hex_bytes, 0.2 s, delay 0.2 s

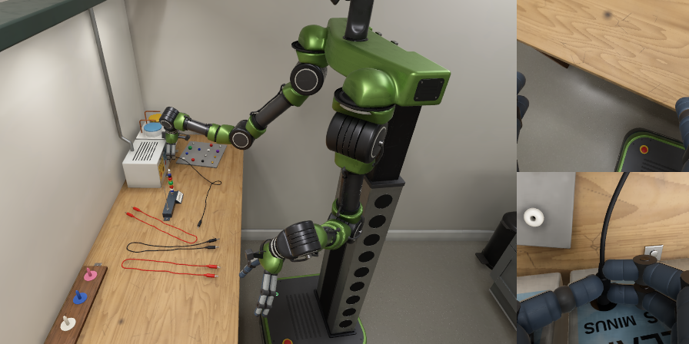R -394 911 1388, -7 98 -18, 10 -17 -98, 1, tips 0 -9 125, 12 9 129, -12 10 130. L 4 808 575, -42 85 -32, -36 16 92, 126, tips 0 75 145, 12 -74 147, -12 -74 147. Base. Camera 961, 2 58 82, 100 -3 0

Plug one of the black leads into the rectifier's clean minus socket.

800800800800800800D1580076284D8008918298008908318008008008008008000008008008008008008008008008007FC8017FD
